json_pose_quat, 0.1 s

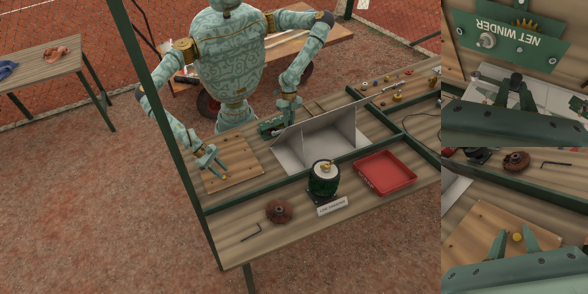R 614 -316 47, 54 40 -74, 60 -80 0, 34. L 527 69 76, 32 -17 -93, 6 98 -17, 21. Base. Camera 1354 -483 1025, -66 16 -73, 39 91 -15
{"right": {"position": [0.614, -0.316, 0.047], "rotation": [0.112, -0.885, -0.293, -0.343], "gripper": 0.034}, "left": {"position": [0.527, 0.069, 0.076], "rotation": [0.166, 0.014, 0.982, -0.087], "gripper": 0.021}, "base": [0.000, 0.000, 0.000]}

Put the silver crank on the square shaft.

{"left": {"position": [0.527, 0.069, 0.080], "rotation": [0.167, 0.014, 0.982, -0.087], "gripper": 0.000}}
